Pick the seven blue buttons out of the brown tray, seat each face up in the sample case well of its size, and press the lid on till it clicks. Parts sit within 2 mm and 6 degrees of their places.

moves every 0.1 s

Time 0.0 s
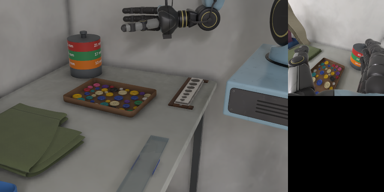C525 R486556526400507498498503600152t500408676i530590678m500590678r470590678e585439517

hold
B495500500
B482500500
B465500500
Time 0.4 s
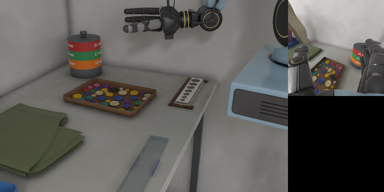C525 R490557524400507498498503600152t500408676i530590678m500590678r470590678e587439516

B454500500
B451500500
B458500500
B473500500
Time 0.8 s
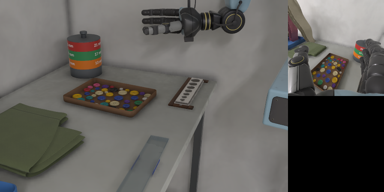C525 R506556514400507498498503600152t500408676i530590678m500590678r470590678e602439506

hold
hold
hold
hold
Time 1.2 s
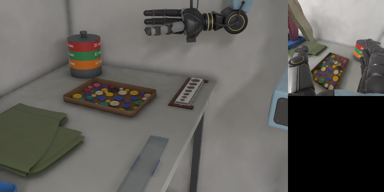C525 R506557514400507498498503600152t500408676i530590678m500590678r470590678e605439505

hold
hold
R497491497499499499500
R493482492497497497500
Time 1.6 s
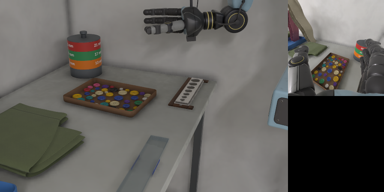C525 R506556514400507498498503600152t500408676i530590678m500590678r470590678e605439504

R489480484495493493500
R488485478494491489500
R490493476493490486500
R493500475493490484500
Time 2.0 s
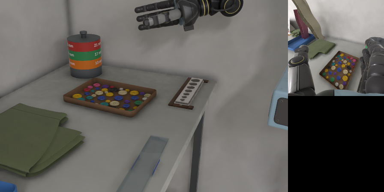C525 R501550504404522483486514598152t500408676i530590678m500590678r470590678e603428490

R498506477494491483500
R501510479495492482500
R503512482496493482500
R505513484498493481500
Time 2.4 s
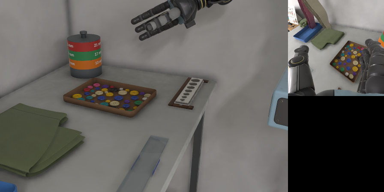C525 R502555496414542471481525595152t500408676i530590678m500590678r470590678e601423480

R507514488499495480500
R509514490500496480500
R510514494501497480500
R511515498503497480500
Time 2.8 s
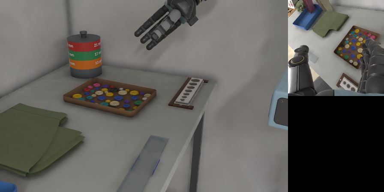C525 R506561492430563467483531594152t500408676i530590678m500590678r470590678e599419472

R512513503505499480500
R511511507506500480500
R509509511508502481500
R507507515510503482500
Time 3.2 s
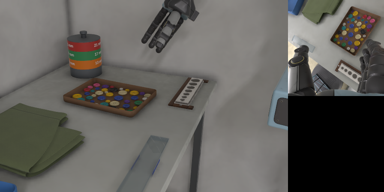C525 R511566495449581473491526596152t500408676i530590678m500590678r470590678e596417464

R504503519512504484500
R499498523514504485500
R492493526516506488500
R485488527517507491500
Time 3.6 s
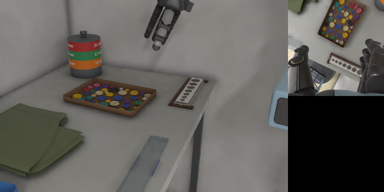C525 R511566504462592490500511599152t500408676i530590678m500590678r470590678e592415457

R476482525517507495500e493497482
R468478522517507499500e495498486
R459476515515507503500e493498487
R454476506513506506500e491499487
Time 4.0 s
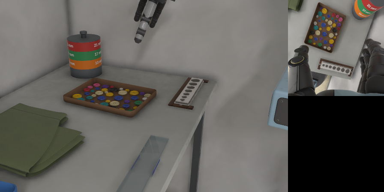C525 R497557514464592515511488599152t500408676i530590678m500590678r470590678e589414451

R451478497511504507500e489500487
R451482489508504508500e488501489
R454489483505503509500
R459498480503503509500
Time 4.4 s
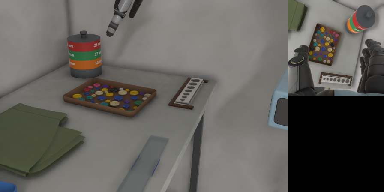C525 R480551511457587526517480596152t500408676i530590678m500590678r470590678e584415446

R467507481502502508500
R475512484501502506500
R485511489500501504500
R494506495
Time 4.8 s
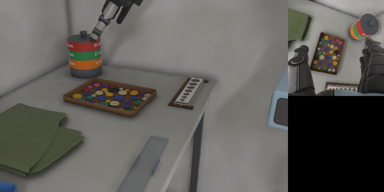C525 R468555504451582528522480596152t500408676i530590678m500590678r470590678e576417444

hold
R501500500500500501500
hold
hold
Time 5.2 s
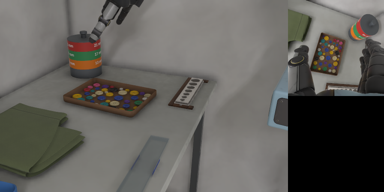C525 R468555504450582528522480596152t500408676i530590678m500590678r470590678e576417444

hold
Ri500506497r500506497
Ri500517492r500517492
Ri500524487r500524487
Ri500526483r500526483
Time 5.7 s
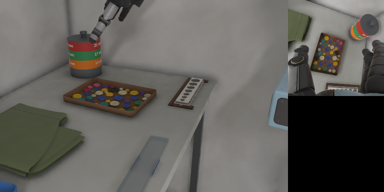C525 R468555504450582528522480596152t500407676i530606671m500590678r470606671e576417444

Ri500519486r500519486
hold
hold
hold
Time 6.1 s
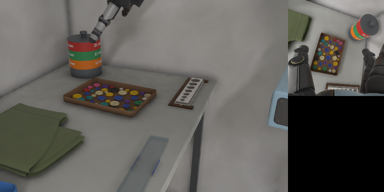C525 R468555504450582528522480596152t500407676i530624657m500590678r470624657e576417444

R505500500495506498500t500502500m500498500
R511501500489512497500t500505500m500495500
R513501500487515496500t500508500m500492500
R514503501487516496500t500510500m500491500
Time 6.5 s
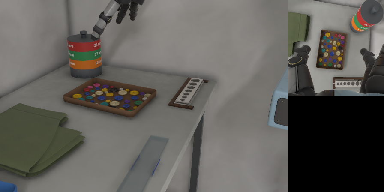C525 R472555504456586525534490593149t500413676i530625657m500585679r470624657e577417444

R513504500488516495500t500510500m500490500
R514506500488516494500t500509499m500490499
R513506501488516494500t500507499m500490499
R513508500489517494500t500506500m500490500
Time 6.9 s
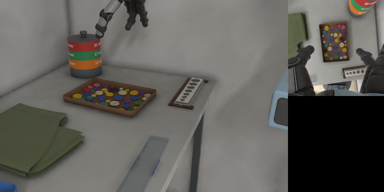C525 R478558504469593517557504582122t500425676i530625657m500570678r470624657e575417444

R513510500490517494500t500506500m500490500
R513511499490517494500t500507500m500489500
R513513500491517493500t500508500m500488500
R514515501491517493500t500508500m500488500
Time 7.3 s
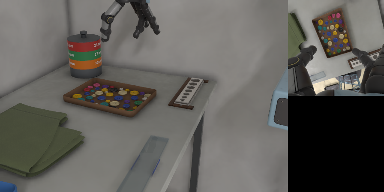C525 R484563504481598511576507565101t500432676i530625657m500556678r470625657e571419444

R513519500492517492500t500509500m500488500
R513523500492518492500t500509499m500489495
R513530500493518492500t500509500m500489490
R513536501494517492500t500509500m500489486e473516513
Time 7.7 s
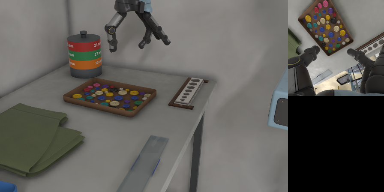C525 R490573504493600504590504543076t500442676i530625657m500541671r470625657e562423447

R510542501495514493500t500509500m500490487
R507544500497510495500t500509498m500490492
R504539499498506497500t500510493m500490496
R503530499t500511489m500494499
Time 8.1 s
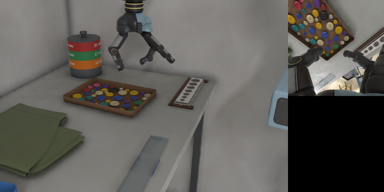C525 R493589503500600500595500531051t500454672i530625657m500528660r470624657e551431452

R501517501t500511485m500495499
Rt500510488m500498500
Rt500510492
Rt500508497m500499500
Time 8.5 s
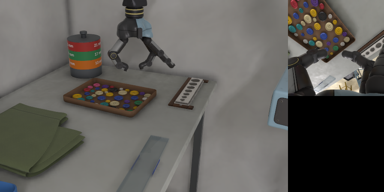C525 R493592503500600500595500531035t500467657i530625657m500526660r470625657e548433454

Rt500506500
R500501500t500495503m500497499
R500507500t500503501m500499500e500507499
R500516500m500501500e500516499
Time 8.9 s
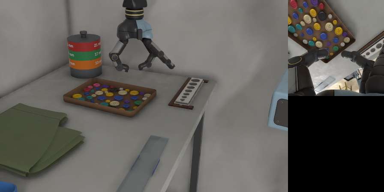C525 R493594504500600500595500531032t500469659i530625657m500524660r470625657e548434454

R500525500m500501501e499523500
R500528500e498525502
R501526500e499524501
R500523500e500523500
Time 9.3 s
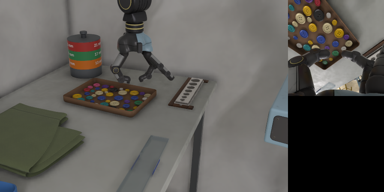C525 R493605504500600500595500531029t500472658i530625657m500525660r470625657e547443454

R500519500e502521499
R500514500e504517498
Re504509498
hold
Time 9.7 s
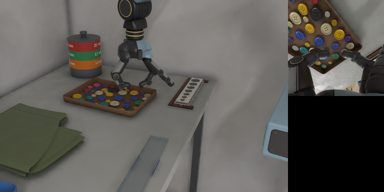C525 R493609503500600500595500531029t500473658i530625657m500525660r470625657e549450453

hold
R500501500
hold
R500501500
R500511499
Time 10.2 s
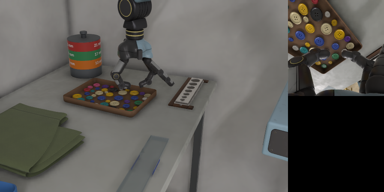C525 R493609503500600500595500531029t500473658i530625657m500525660r470625657e549450453

R500524498
R500527497
R500520499
R501511500
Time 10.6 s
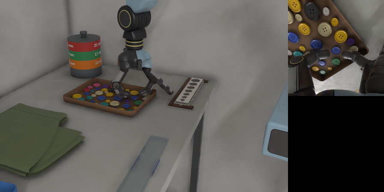C525 R493618503500600500595500531029t500473658i530625657m500525660r470625657e544454456

R501507500
R500504500
hold
Rm500501500
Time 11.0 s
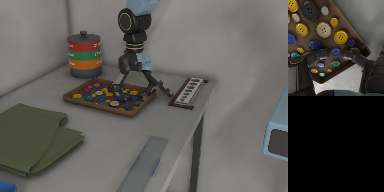C525 R493620503500600500595500531028t500473658i530625657m500524660r470625657e543455457

hold
hold
hold
Rt500503500m500497501
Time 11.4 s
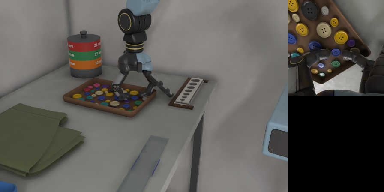C525 R493620503500600500595500531028t500473658i530625657m500525660r470625657e543455457

Rt500505500m500495501
Rm500495500
Rt500504500m500495500
Rt500499500m500499500
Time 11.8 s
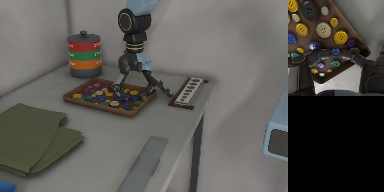C525 R493620503500600500595500531021t500477658i530625657m500521660r470625657e543455457

Rt500499499i500498501m500498499r500498501
Ri500497503r500497503
Rt500501499i500495504m500497499r500495504
Ri500494505r500494505
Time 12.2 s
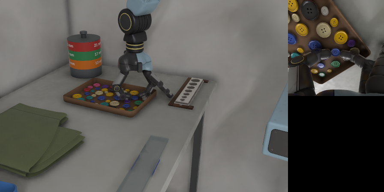C525 R493620503500600500595500531021t500476657i530622660m500520660r470622660e543455457

hold
R500500500
R500499500
R500496500i500498501r500498501
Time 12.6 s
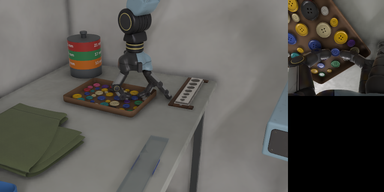C525 R493620503500600500595500531020t500476657i530617663m500519660r470617663e543455457

R500492500
R501487500
R501482500
R502473500
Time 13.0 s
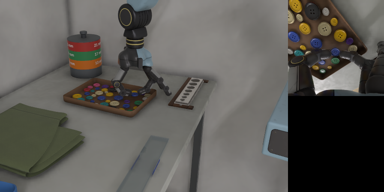C525 R493615503500600500595500531020t500476658i530615664m500519660r470615664e546453455

R505467499501501501500
R519471498504502506500
R534481496507503511500
R545488496510504515500
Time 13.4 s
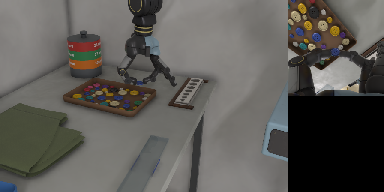C525 R500604502492600505595506529020t500476658i530615664m500519660r470615664e558443449

R548492496511505515500
R553494498508506510500
R558496502504507504500
R559498508500508499500
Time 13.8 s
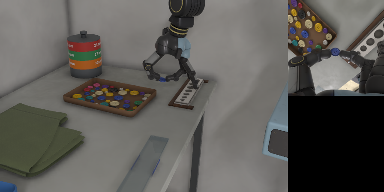C525 R520601502479596518596517523020t500476658i530615664m500519660r470615664e577434447

R557501515497510496500
R550505527494510493500e505501514
R541508537492510490500e490507523
R530511543489509487500e475515530
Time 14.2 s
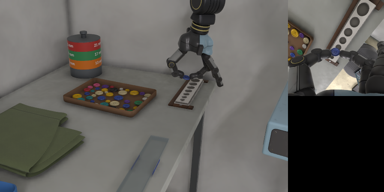C525 R539602509486598515599513511020t500476658i530615664m500519660r470615664e582434452

R520513542488507487500
R512516534491505490500
R507517524494503493500
R502512511
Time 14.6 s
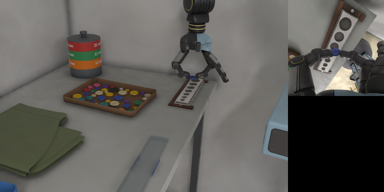C525 R547608524501600500600499501020t500476658i530615664m500519660r470615664e571441464

hold
hold
hold
hold
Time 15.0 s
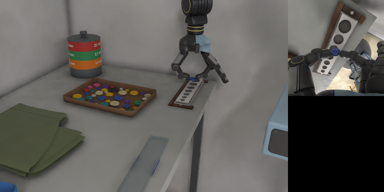C525 R547610525503600500600497501020t500476658i530615664m500519660r470615664e570443466

R498510497
R496519493
R496520494
R498512497
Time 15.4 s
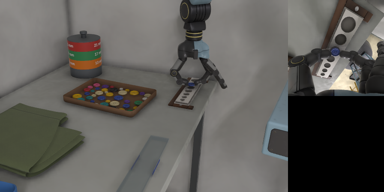C525 R546615523503600500600497501020t500476658i530615664m500519660r470615664e566445468

R500505500
R500503500
R500501500
hold
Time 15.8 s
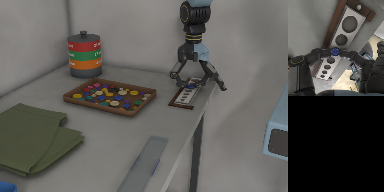C525 R546617523503600500600497501019t500476657i530615664m500519660r470615664e566446469

hold
Rt500501500
R500499500m500499500
R500498500t500499500m500501500
R500496500
R500493500t500498500m500502500r500501500
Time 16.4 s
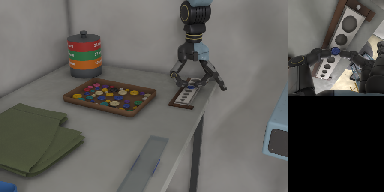C525 R546616523503600500600497501020t500476657i530615664m500519660r470615664e566445468

R500490498t500495500i500505497m500506500r500505497
R500485489500496500500t500493500i500507495m500508500r500506495
R499481477500490501500t500495500i500506495r500506495
R497481465501485501500i500503497r500504496
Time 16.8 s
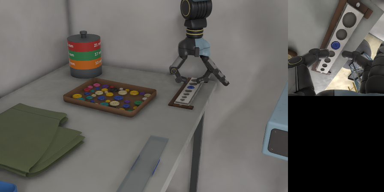C525 R546612520502600500600498504031t500471657i530621660m500526660r470620661e570441463

R496485459501482501500i500505496r500503497
R495490458500480501500i500503497r500504496
R495492459499480501500i500504496r500503497
R494493461499480500500r500503497
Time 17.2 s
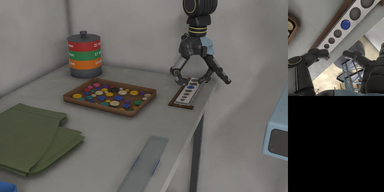C525 R544606504500600502596499529035t500469657i530623659m500528660r470620661e577435453

R493494463499480499500r500503497
R492495466499479499500r500503497
R492496468498480500500r500503497
R491496471499480500500r500503497
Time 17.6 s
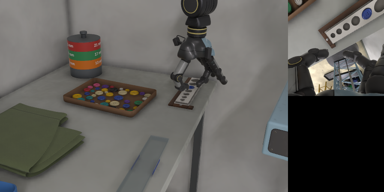C525 R541603488500600501581499558035t500469657i530624657m500528660r470617663e581433446

R491496472499480500500
R489497474499479500500
R489497476499480500500
R488498479500480500500r500506495
